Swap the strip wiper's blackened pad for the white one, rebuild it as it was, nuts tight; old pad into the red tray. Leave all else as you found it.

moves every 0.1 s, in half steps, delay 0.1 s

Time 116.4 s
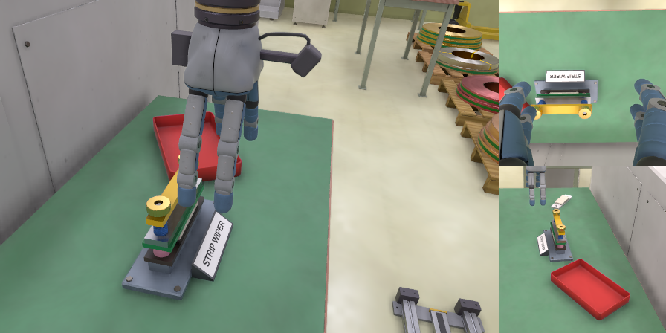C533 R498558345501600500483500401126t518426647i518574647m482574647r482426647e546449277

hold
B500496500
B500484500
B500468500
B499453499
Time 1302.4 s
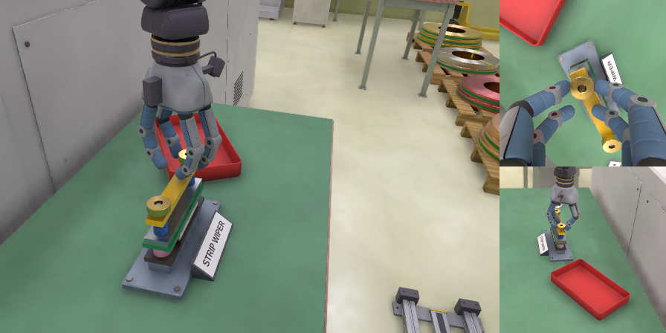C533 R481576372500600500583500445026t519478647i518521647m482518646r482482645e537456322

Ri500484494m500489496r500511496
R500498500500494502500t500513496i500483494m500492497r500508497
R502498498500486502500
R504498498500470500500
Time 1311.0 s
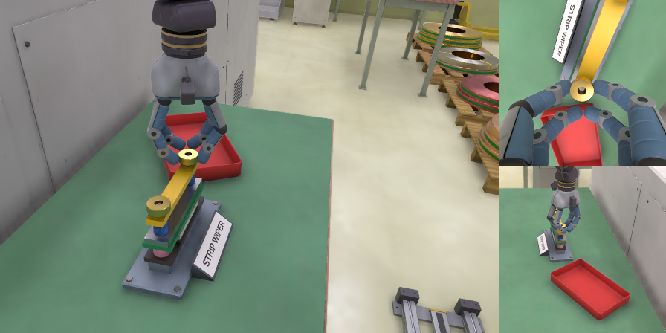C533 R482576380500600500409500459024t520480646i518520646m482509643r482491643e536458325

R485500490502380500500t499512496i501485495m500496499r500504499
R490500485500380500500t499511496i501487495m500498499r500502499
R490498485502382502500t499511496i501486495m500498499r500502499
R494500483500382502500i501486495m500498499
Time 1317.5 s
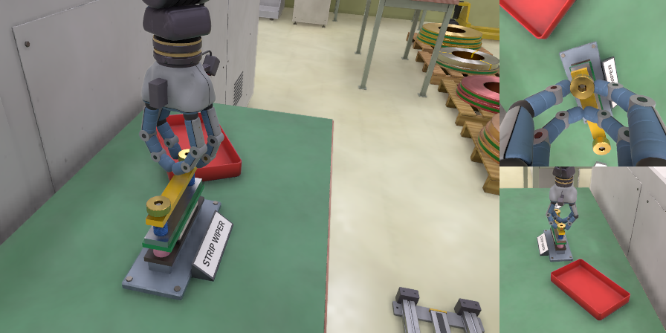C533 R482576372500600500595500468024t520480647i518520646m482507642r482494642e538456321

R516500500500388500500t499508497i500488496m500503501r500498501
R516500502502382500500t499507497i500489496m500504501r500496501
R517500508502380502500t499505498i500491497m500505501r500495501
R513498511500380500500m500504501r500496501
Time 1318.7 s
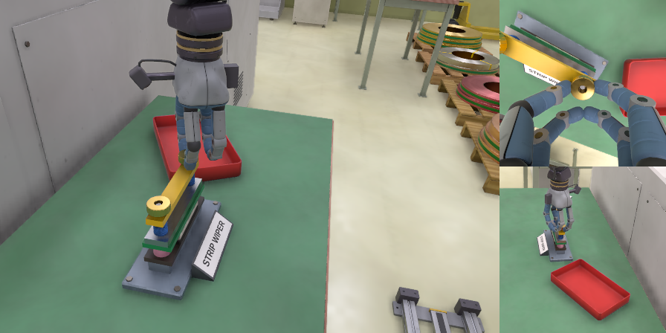C533 R487576378500600500449500586024t519480646i518520646m482507642r482494642e539456324

R487500512502380502500t500509497i500484495m500500501r500500501
R483500508502380502500t500508498i500486496m500502501r500498501
R485500506502380500500t499506498i500490497m500504501r500495501
R482500500502380500500t499505499i500492498m500506502r500494502
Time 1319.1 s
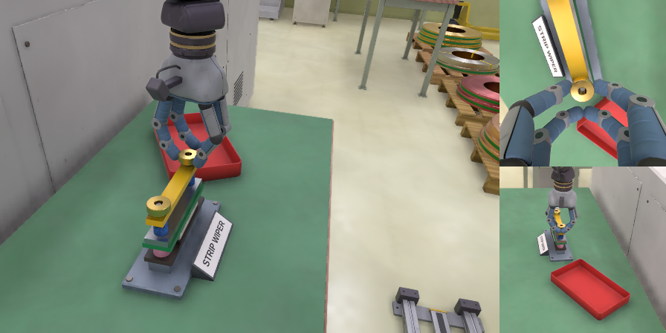C533 R484576380500600500402500521024t520480647i518520647m482508643r482493643e537458326

R482500498502380500500t499504499i501494498m500506502r500494502
R483500496500382500500t499504499m500506502r500495502
R485500492500382500500i501494498
R487500489502382502500i501494498m500502500
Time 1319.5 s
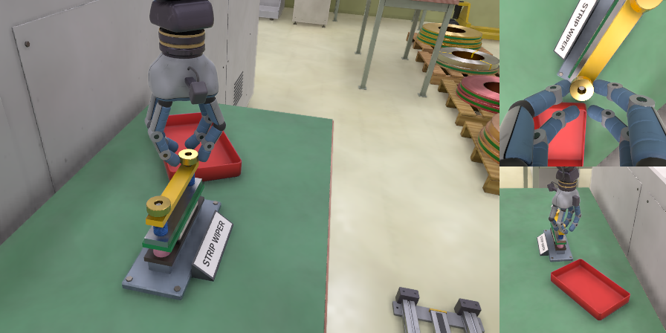C533 R481576379500600500418500442025t519479647i518520647m482515645r482486645e536458326

R490500485502380502500i501493498m500500499r500500499
R492498483502380500500i501493498
R496500482500382500500t500506498i501492498m500498500r500501499
R500500482500382500500t500507497i501490497m500497499r500503499
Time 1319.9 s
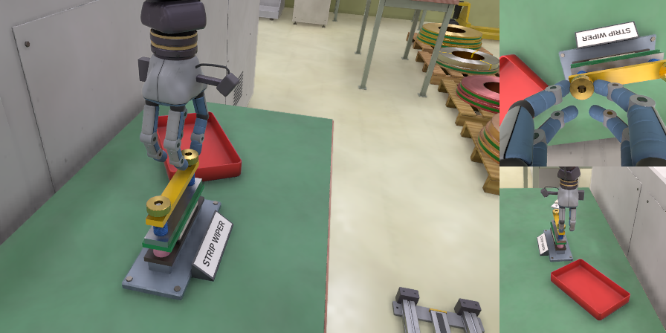C533 R479576376500600500488500401026t519478647i518520647m482515645r482486645e535458324

R504500483500394500500t500509497i501488496m500495499r500505499
R505500487502416500500i501488496
R503500492500444500500t499510496i501486495m500495498r500505498
Rt499511496i501485495m500495498r500504498
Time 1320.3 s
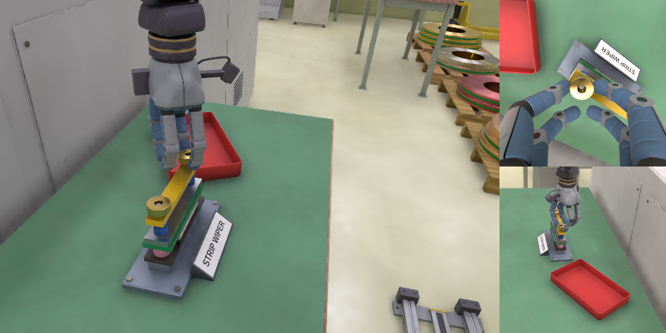C533 R480576374500600500552500415025t519479647i518520647m482511644r482490644e536457322

R500500500500492500500t499510497i501486496m500497499r500502499
Rt499510497i501486495r500501500
hold
R500500500500504500500t500505499i500493498
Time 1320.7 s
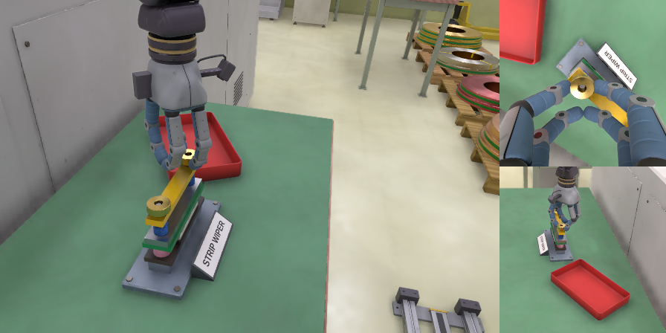C533 R480576373500600500558500419024t519480647i518520647m482508643r482493643e536457322

R500500500500510500500t501500500i500499500
R498500502500520500500t500499500i500501500m500501500r500499500
R496500504500534500500
R497500508500558500500t500500499i500501500m500502500r500498500
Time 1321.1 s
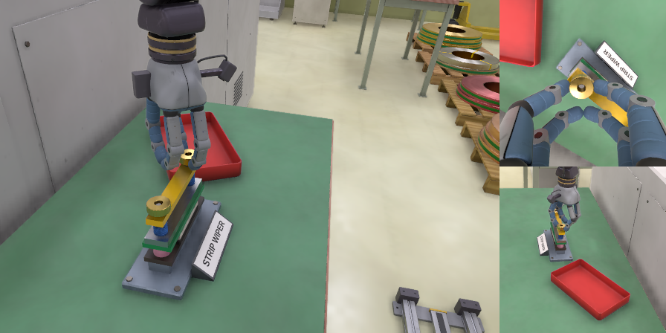C533 R479576373500600500552500415027t519478647i518521647m482508643r482493643e536457322

R497500512500586500500t500499500i500501500m500502500r500498500
R500500516498606500500t500496499i500505499m500506500r500494500
R500500518498614500500t500492499i500507499m500514502r500485502
R504500518498616500500t499494500i500506500m500515503r500484503
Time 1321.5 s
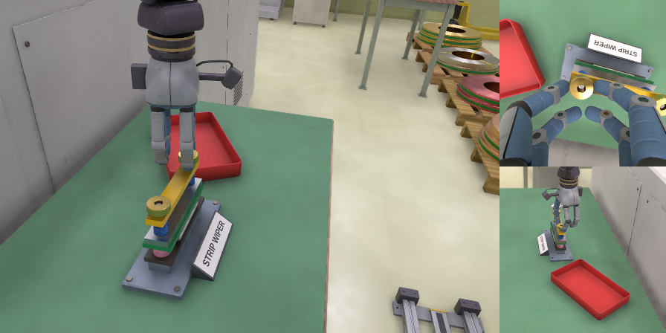C533 R479576376500600500490500400032t519475647i518523647m482512643r482489643e535458324

R508502515500616500500t499497500m500513503r500487503
R512500515500616500500t499501500r500492502
R513500511500614500500t500502500m500504501
R515500508498614500500
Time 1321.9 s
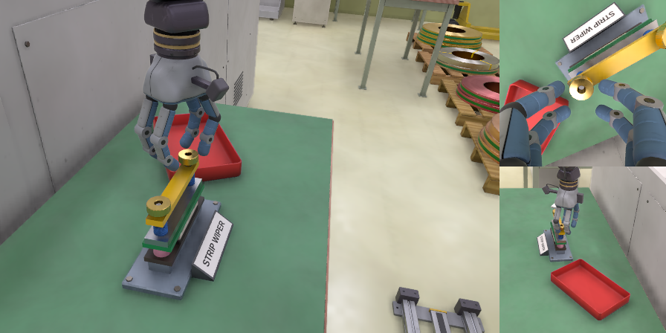C533 R481576379500600500421500439041t518471646i518528647m482526646r482474646e536458325

R517500504498614500500
R516500502498616498500
R518500498498616498500
R516502496500614500500
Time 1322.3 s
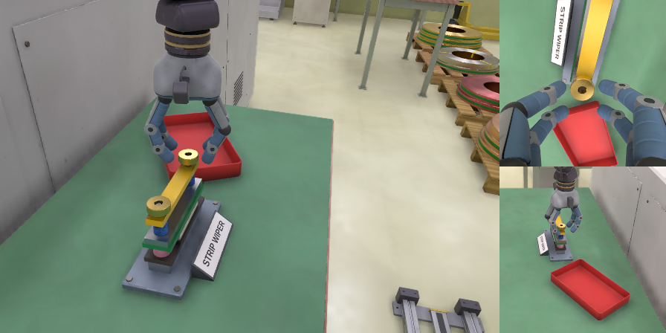C533 R484576380500600500401500514040t518472646i518528647m482527646r482473646e538457326

R515500492500614500500
R513500488500614500500
R511498487498616500500
R507500489498592500500
